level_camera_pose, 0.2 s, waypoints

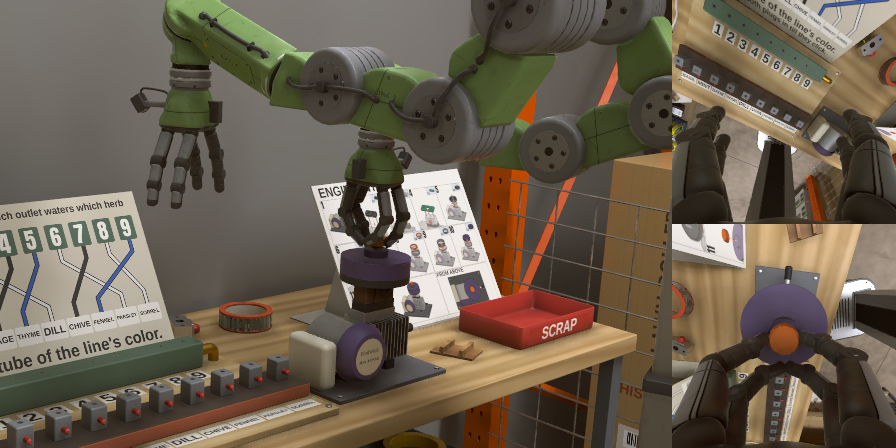R 77 403 1775, 0 100 0, 78 0 -62, 27, tips 18 -21 146, 18 22 146, -18 7 142, -18 -5 142. L -202 308 1614, 0 100 0, 31 0 95, 126, tips 18 74 147, 18 -74 147, -18 -74 147, -18 74 147. Base. Camera 635, 1 21 98, 100 -5 0
R519601694500600500578500438027t500500500i500500500m500500500r500500500 L449577653500600500531500595126t500500500i500500500m500500500r500500500 B500500500

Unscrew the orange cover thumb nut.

R522601693500600500599500488012t500514495i500481493m500496497r500505497
